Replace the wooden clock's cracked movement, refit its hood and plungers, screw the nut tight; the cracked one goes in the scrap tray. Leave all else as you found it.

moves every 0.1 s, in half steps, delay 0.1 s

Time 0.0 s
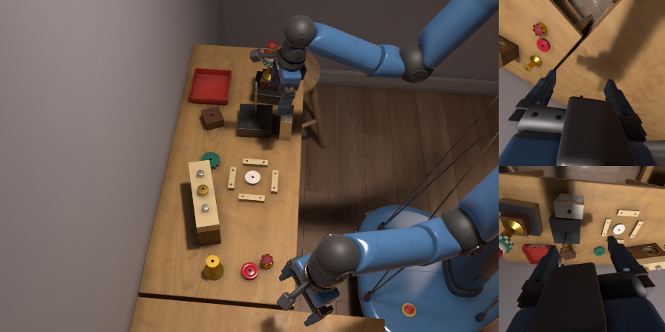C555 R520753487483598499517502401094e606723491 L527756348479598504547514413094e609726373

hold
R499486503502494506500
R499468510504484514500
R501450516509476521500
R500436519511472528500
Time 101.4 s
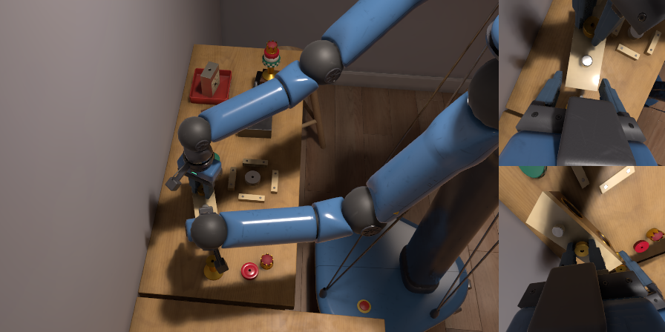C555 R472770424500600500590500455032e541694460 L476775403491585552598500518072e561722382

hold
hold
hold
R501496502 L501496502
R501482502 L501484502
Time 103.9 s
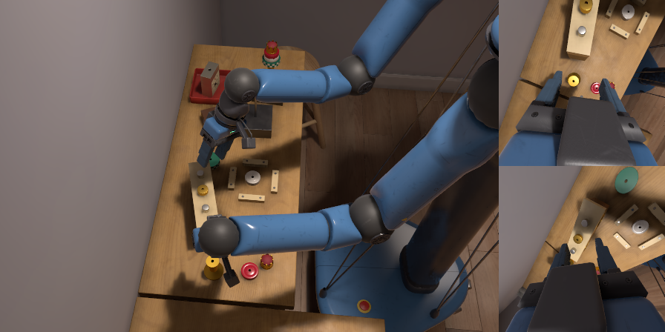C555 R478750434467593483567536565050e566720476 L483759386492589545598500517072e563723378

hold
hold
hold
hold
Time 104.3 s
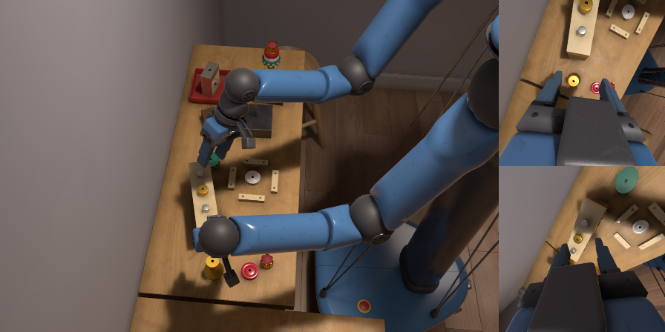C555 R478750434467593483567536565050e566720476 L483759386492589545598500518072e563723378

done
